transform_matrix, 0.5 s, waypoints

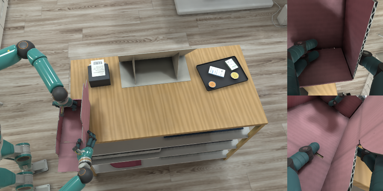R 538 -79 853, 8 93 -37, 86 12 49, 58, tips 0 -37 145, 12 38 147, -12 38 146. L 472 124 858, -8 21 -97, -95 29 14, 62, tips 0 41 145, 12 -39 147, -12 -38 146. Base. Camera 697 -610 2203, 14 45 -88, 96 -27 1
right matrix: -0.502 0.861 0.081 0.538 0.356 0.121 0.927 -0.079 0.788 0.494 -0.367 0.853; gripper: 0.058; thumb: 0.000 -0.037 0.145; index: 0.012 0.038 0.147; middle: -0.012 0.038 0.146
left matrix: -0.310 -0.948 -0.076 0.472 -0.933 0.288 0.214 0.124 -0.181 0.137 -0.974 0.858; gripper: 0.062; thumb: 0.000 0.041 0.145; index: 0.012 -0.039 0.147; middle: -0.012 -0.038 0.146
base: 0.000 0.000 0.000

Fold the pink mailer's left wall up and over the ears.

right matrix: -0.516 0.853 0.085 0.537 0.370 0.132 0.920 -0.079 0.773 0.506 -0.384 0.838; gripper: 0.075; thumb: 0.000 -0.056 0.146; index: 0.012 0.036 0.147
left matrix: -0.544 -0.838 -0.041 0.471 -0.828 0.529 0.185 0.140 -0.134 0.135 -0.982 0.856; gripper: 0.064; middle: -0.012 -0.042 0.147
